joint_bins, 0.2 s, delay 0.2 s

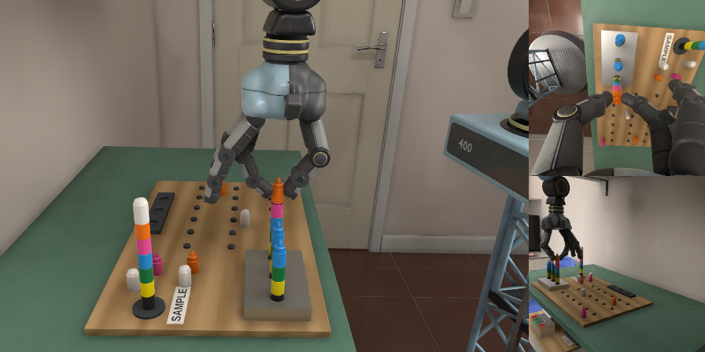R joints -6 15 -5 131 3 33 9, 526 15 161, 1 0 -100, 98 -18 1, 12, tips 0 -19 175, 30 94 176, 0 17 178, -30 95 176. Torso joints 506. Camera 679 599 425, -20 -90 -39, -98 21 3

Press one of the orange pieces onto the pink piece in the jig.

129 131 128 129 129 124 127 0 128 139 120 128 129 128 128 112 115 128 129 127 128
